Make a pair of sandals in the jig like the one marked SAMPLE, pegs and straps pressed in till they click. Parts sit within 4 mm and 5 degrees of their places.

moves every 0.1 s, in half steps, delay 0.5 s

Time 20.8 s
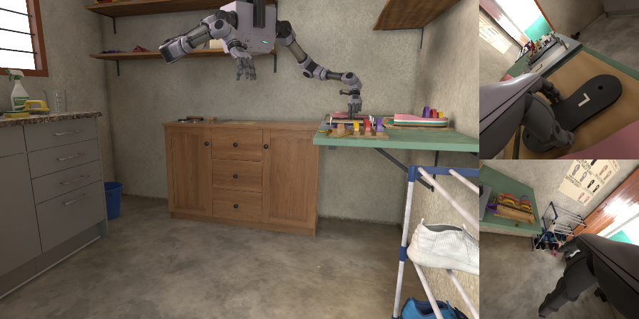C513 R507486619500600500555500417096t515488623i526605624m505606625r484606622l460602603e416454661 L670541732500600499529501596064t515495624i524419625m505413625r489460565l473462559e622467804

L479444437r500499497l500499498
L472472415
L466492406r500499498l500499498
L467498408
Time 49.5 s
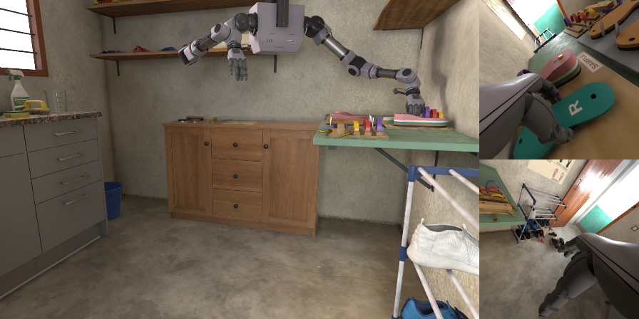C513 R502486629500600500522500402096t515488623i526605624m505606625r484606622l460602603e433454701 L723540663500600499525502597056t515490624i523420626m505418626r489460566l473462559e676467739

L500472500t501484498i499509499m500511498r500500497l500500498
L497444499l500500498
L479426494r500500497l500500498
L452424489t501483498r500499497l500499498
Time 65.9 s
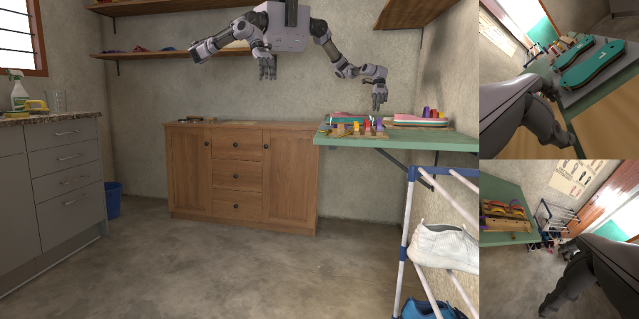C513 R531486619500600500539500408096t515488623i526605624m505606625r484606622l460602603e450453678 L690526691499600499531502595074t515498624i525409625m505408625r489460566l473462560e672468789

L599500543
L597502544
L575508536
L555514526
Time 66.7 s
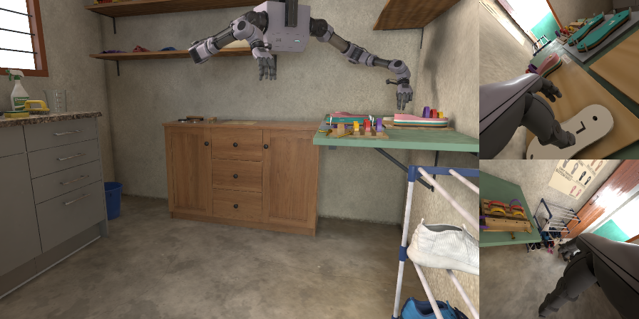C513 R531486619500600500539500408096t515488623i526605624m505606625r484606622l460602603e450454678 L736526711499600498530502595074t515498624i525409625m505408625r489460566l473462560e691448784

L502502499i500501500
L502518499m500501500
L500534500
L497542499
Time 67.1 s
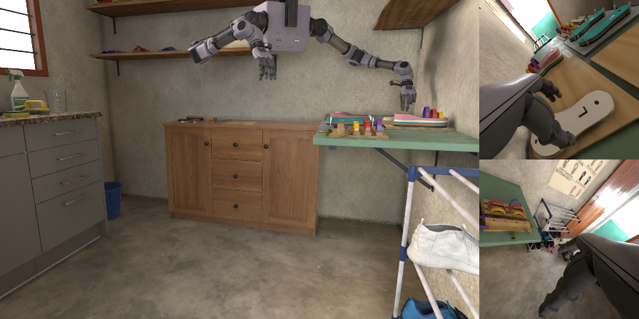C513 R531486619500600500539500408096t515488623i526605624m505606625r484606622l460602603e450454678 L739528713499600498530502595074t515498624i525409625m505408625r489460566l473462560e690450782

L499540498
L502534499
L500526500
L500514500
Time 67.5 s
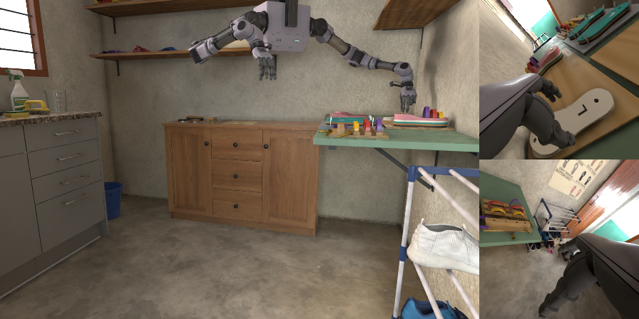C513 R531486619500600500539500408096t515488623i526605624m505606625r484606622l460602603e450454678 L739530713499600498530502595074t515498624i524410625m505409625r489460566l473462560e690452781

hold
L500500500
hold
Lt500498500i500502500m500502500
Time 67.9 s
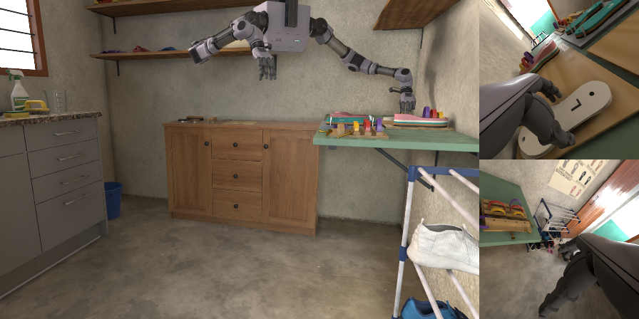C513 R531486619500600500539500408096t515488623i526605624m505606625r484606622l460602603e450454678 L739538713499600498530502595073t515498624i524410625m505409625r489460566l473462560e687458775

Lt500495500i499506500m500505500
Lt500492500i499509500m500508500
Lt500490500i499510500m500510500
Lt500489500i499511500m500511500
Lt500501500i499511500m500499500
Lt500496500i500501500m500501499
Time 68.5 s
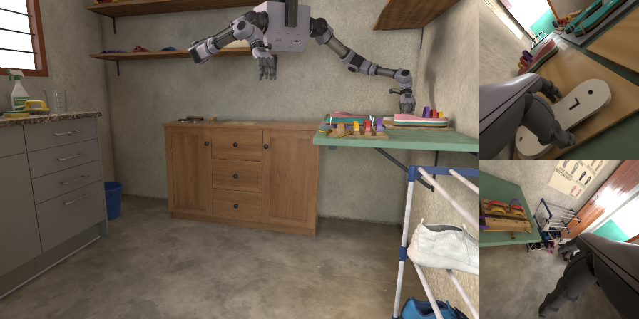C513 R531486619500600500539500408096t515488623i526605624m505606625r484606622l460602603e450454678 L739540713499600498530502595071t515497624i524411625m505410625r489460566l473462560e686460774

Lt501488500i500501500m500503499r500500498l500500498
Lt502480498i500503499m500507498r500500497
Li500506499m500507499l500500497
L499496498t501483498i499508499m500509499r500500497
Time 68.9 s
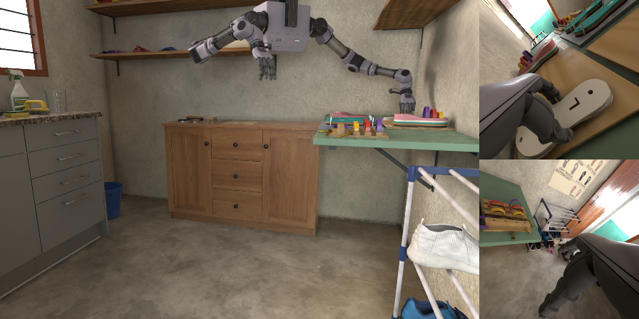C513 R531486619500600500539500408096t515488623i526605624m505606625r484606622l460602603e450454678 L739539713499600498530502595057t515491624i523420625m505417626r489460566l473462560e686460774

L497470499i499509499m500510498r500500497l500500498
L490444495l500500498
L463436485m500510498r500500497l500500498
L429448471
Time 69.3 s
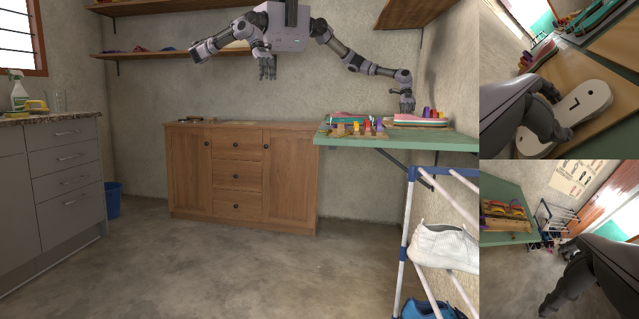C513 R531486619500600500539500408096t515488623i526605624m505606625r484606622l460602603e450454678 L739539713499600498530502595056t515489625i523420626m505417625r489460564l473462558e686460774

L403472461r500499497l500499498
L395492457
L397500456
L399500458r500499499l500499498
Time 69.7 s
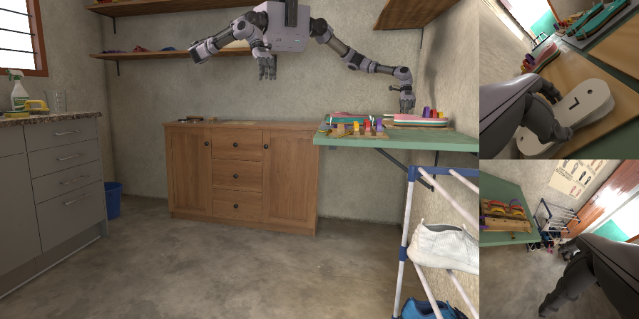C513 R531486619500600500539500408096t515488623i526605624m505606625r484606622l460602603e450454678 L738533712500600499530501595055t515489624i523420625m505417625r489460560l473462556e688455779

L399500458
L395502457
L398502458r500499499l500499499
L399500458
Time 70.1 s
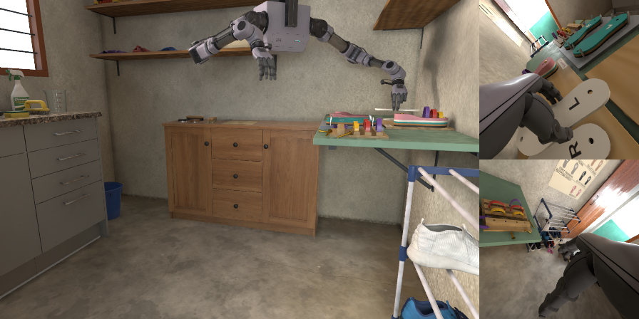C513 R531486619500600500539500408096t515488623i526605624m505606625r484606622l460602603e450454678 L719526705500600499530501595055t515489624i523420625m505417625r488459557l473462553e689446790

L399498458
L399498456
L397500456
L399500458
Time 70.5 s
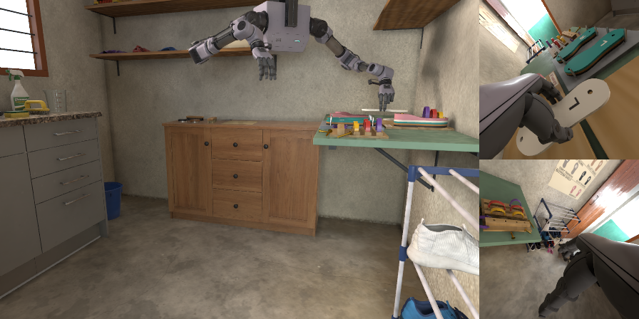C513 R531486619500600500539500408096t515488623i526605624m505606625r484606622l460602603e450454678 L697526695499600499530501595055t515489624i523420625m505417625r488458556l472461551e680458792

L399500458
L402500459
L420500468
L442500477
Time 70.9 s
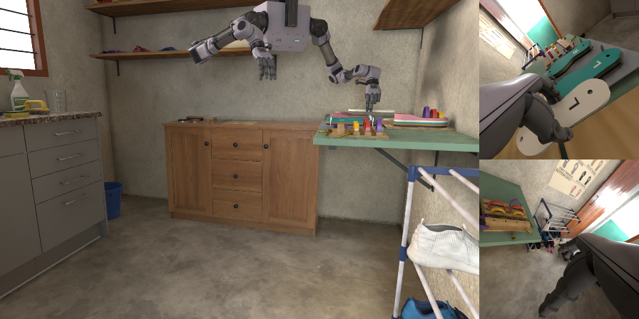C513 R531486619500600500539500408096t515488623i526605624m505606625r484606622l460602603e450454678 L675526686499600498530502595055t515489624i523420625m505417625r488457556l472460551e659480786

L473500488
L492500496
hold
hold
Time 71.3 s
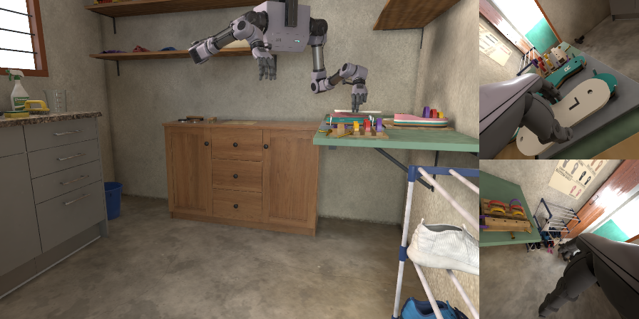C513 R531486619500600500539500408096t515488623i526605624m505606625r484606622l460602603e450454678 L653526677499600498530502595055t515489624i523420625m505417625r488457556l472460551e626495770

L500518500
L500534500
L499536503
L500528500500498500500
